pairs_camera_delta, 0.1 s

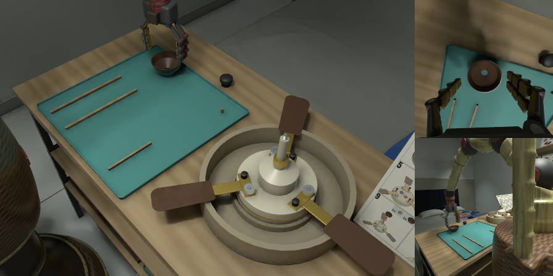R -133 -272 1311, 1 67 74, 88 35 -33, 113. Base. Camera 868, -1 -67 -74

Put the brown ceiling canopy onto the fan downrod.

position x=+1 y=+2 z=+0 rotation rx=+0.0 ry=+0.0 rz=+0.0 | base forward=+0 left=+0 turn_left=+0.0
